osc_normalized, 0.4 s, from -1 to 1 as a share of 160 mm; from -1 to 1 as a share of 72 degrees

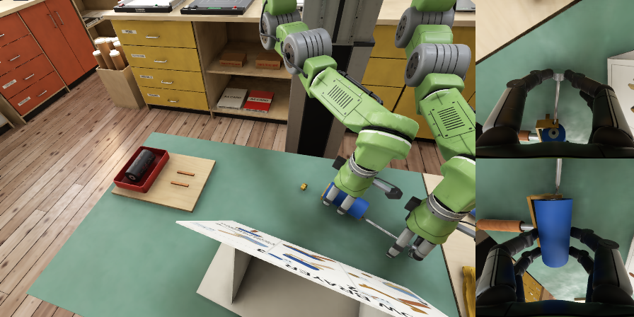R 493 24 60, -16 -6 -98, 87 -47 -12, 43, tips 18 -29 146, 18 29 146, -18 29 146, -18 -29 146. L 578 174 32, 0 0 -100, 85 -53 0, 15, tips 18 21 146, 18 -9 146, -18 -64 146, -18 53 146. Base. Camera 884 -123 603, -65 -20 -73, -21 97 -8

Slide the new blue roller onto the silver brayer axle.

[0.003, -0.027, -0.100, 0.152, 0.141, -0.012, 0.56, 0.000, 0.000, 0.000, 0.000, 0.000, 0.000, 0.000, 0.000, 0.000, 0.000, 0.000, 0.000, 0.002, -0.001, -0.002, 0.000, 0.000, 0.000, 1.00, 0.000, 0.000, 0.000, 0.000, 0.000, 0.000, 0.000, 0.000, 0.000, 0.000, 0.000, 0.000, 0.000, 0.000, 0.000]
